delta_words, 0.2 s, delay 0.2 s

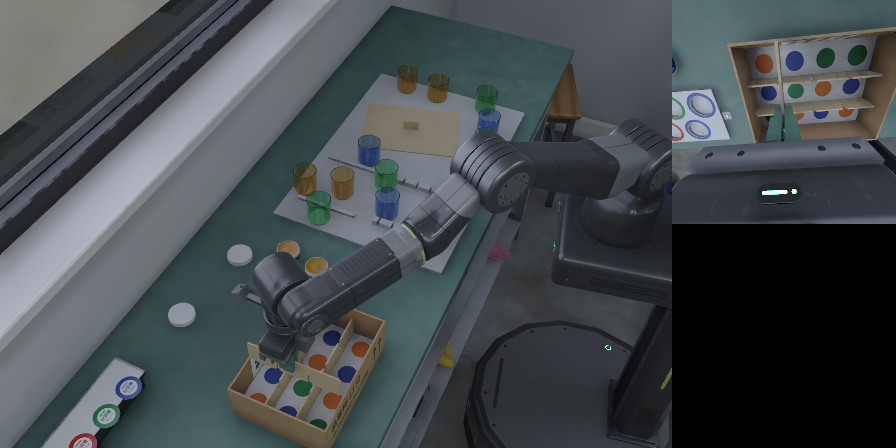R -94 1112 727, 0 100 0, 43 0 90, 2. Base. Camera 2066, -1 72 69, 100 1 0

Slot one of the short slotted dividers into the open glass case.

R left 1 down 27 close 2 B500500500
